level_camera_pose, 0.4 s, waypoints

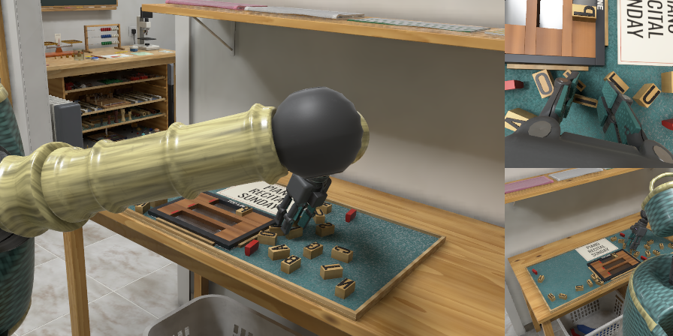R 116 551 1184, -24 91 34, 82 0 58, 41. Camera 601, 1 34 94, 100 -4 0
R529638546476591534582500558041

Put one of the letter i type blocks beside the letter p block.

R527627547475591534581501558031
